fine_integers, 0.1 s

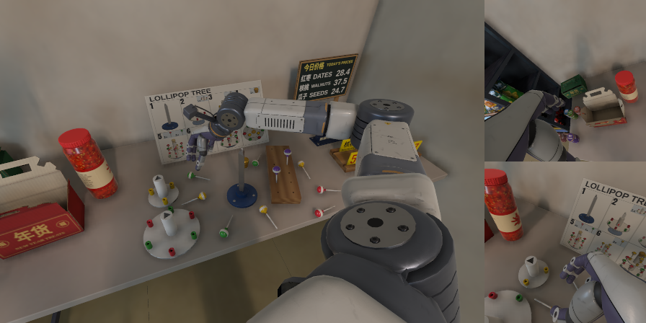R 564 -361 162, 2 45 -89, 93 -33 -15, 45, tips 15 17 124, 23 77 125, 6 77 126, -10 40 65, -22 39 59. L 623 80 547, 0 0 -100, -100 0 0, 96, tips 15 12 123, 21 -106 124, 4 -106 125, -13 -107 122, -28 -104 102. Base. Head -48 42. Camera 106 -63 631, 50 -56 -66, -75 -66 0
56398,-36100,16236,-22601,-15437,-3891,4512,1500,1695,12432,2349,7709,12541,626,7704,12559,-1013,4028,6544,-2150,3916,5936,62304,8019,54719,22214,-22209,6,9600,1508,1199,12309,2108,-10565,12424,399,-10619,12530,-1252,-10690,12154,-2813,-10437,10222,0,0,0,-8438,7272

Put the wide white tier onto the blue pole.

56064,-30797,15846,-21078,-16051,-5669,4690,1509,1577,12430,2347,7796,12541,623,7763,12506,-1017,4038,6569,-2115,3928,5966,62317,8017,54702,22214,-22209,7,9600,1508,1199,12309,2108,-10565,12424,399,-10619,12530,-1252,-10690,12154,-2813,-10437,10222,-2,0,-4,-8410,7273
